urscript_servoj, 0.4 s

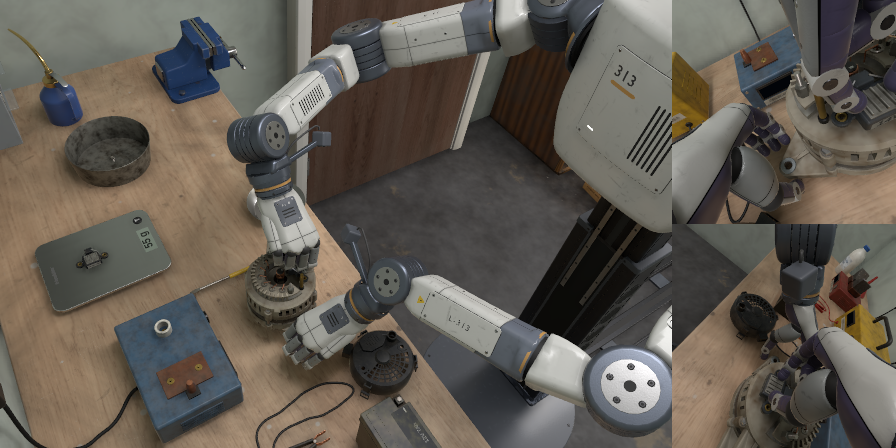R joints 53 44 -54 84 96 -76 -61, 554 -199 148, 0 0 -100, 1 100 0, 6, tips 15 32 123, 16 61 124, 7 45 65, -10 42 58, -22 41 53. L joints 61 7 -91 78 26 -58 91, 579 -115 52, 0 -28 -96, -100 1 0, 44, tips 15 -17 124, 21 -76 125, 4 -76 125, -12 -76 122, -28 -79 109. Torso joints 846. Base. Camera 833 280 914, -38 -52 -77, -85 53 6
servoj([0.9329, 0.7669, -0.9425, 1.4597, 1.6715, -1.3315, -1.0712]) # right
rq_move(240) # right
set_thumb([0.015, 0.032, 0.123]) # right
set_index([0.016, 0.061, 0.124]) # right
set_middle([0.007, 0.045, 0.065]) # right
set_ring([-0.010, 0.042, 0.058]) # right
set_little([-0.022, 0.041, 0.053]) # right
servoj([1.0656, 0.1303, -1.5900, 1.3565, 0.4576, -1.0159, 1.5966]) # left
rq_move(138) # left
set_thumb([0.015, -0.017, 0.124]) # left
set_index([0.021, -0.076, 0.125]) # left
set_middle([0.004, -0.076, 0.125]) # left
set_ring([-0.012, -0.076, 0.122]) # left
set_little([-0.028, -0.079, 0.109]) # left
set_torso([0.846])
set_base([0.000, 0.000, 0.0000])

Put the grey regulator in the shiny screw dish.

servoj([0.9878, 0.7930, -0.9520, 1.5023, 1.7050, -1.3584, -1.0224]) # right
rq_move(255) # right
set_thumb([0.016, 0.044, 0.119]) # right
set_index([0.018, 0.050, 0.120]) # right
set_middle([0.007, 0.045, 0.063]) # right
set_ring([-0.010, 0.043, 0.057]) # right
set_little([-0.022, 0.041, 0.052]) # right
rq_move(139) # left
set_middle([0.004, -0.077, 0.125]) # left
set_ring([-0.012, -0.077, 0.122]) # left
set_base([0.000, 0.000, 0.0001])
